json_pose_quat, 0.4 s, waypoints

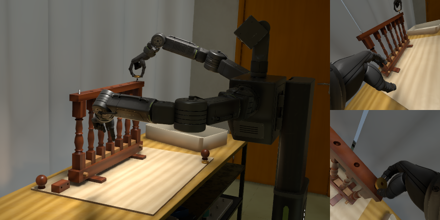R 703 -251 413, 2 0 -100, 98 18 2, 28, tips 12 17 104, 19 58 105, 5 57 105, -8 36 47, -18 35 42. L 492 362 272, -1 -39 -92, -77 59 -24, 58, tips 13 -4 105, 20 -74 106, 5 -74 105, -8 -34 56, -18 -33 50. Base. Camera -290 1684 658, 39 -90 -19, -91 -40 4
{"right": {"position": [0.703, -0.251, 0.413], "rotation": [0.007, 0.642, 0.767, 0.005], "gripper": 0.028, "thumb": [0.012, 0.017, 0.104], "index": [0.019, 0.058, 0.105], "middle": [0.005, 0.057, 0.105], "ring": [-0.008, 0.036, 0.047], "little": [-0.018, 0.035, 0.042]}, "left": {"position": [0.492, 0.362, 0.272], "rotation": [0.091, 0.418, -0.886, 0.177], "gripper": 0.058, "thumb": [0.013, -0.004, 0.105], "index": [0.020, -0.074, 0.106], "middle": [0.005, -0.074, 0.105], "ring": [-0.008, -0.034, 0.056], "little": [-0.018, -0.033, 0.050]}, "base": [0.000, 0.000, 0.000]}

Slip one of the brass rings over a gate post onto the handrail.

{"right": {"position": [0.702, -0.251, 0.401], "rotation": [0.008, 0.642, 0.767, 0.007], "gripper": 0.013, "thumb": [0.014, 0.043, 0.097], "index": [0.018, 0.044, 0.101], "middle": [0.005, 0.047, 0.101], "ring": [-0.009, 0.035, 0.047], "little": [-0.018, 0.034, 0.043]}, "left": {"little": [-0.018, -0.033, 0.049]}}
